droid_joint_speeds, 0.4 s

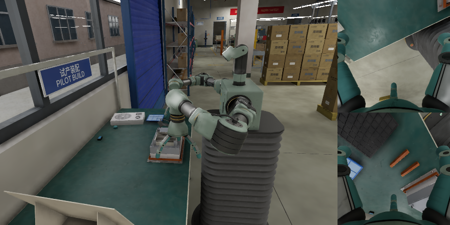R joints 82 71 -83 114 -128 110 82, 415 -386 930, 0 0 -100, -26 97 0, 142, tips 0 -97 137, 83 48 138, -83 48 137. L joints 122 74 -104 132 -113 119 -70, 326 344 1047, 0 0 -100, 6 -100 0, 142, tips 0 99 136, 86 -50 135, -86 -49 136. Torso joints 358. Base. Camera 254 1142 1545, 13 -92 -36, -99 -12 -3

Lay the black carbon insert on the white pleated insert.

[-0.17, 0.26, 0.04, -0.51, 0.12, -0.25, -0.20, 0.00, 0.000, 0.000, 0.000, 0.000, 0.000, 0.000, 0.000, 0.000, 0.000, 0.00, 0.00, 0.00, 0.00, 0.00, 0.00, 0.00, 0.00, 0.000, 0.000, 0.000, 0.000, 0.000, 0.000, 0.000, 0.000, 0.000, 0.000, 0.000, 0.000, 0.000]
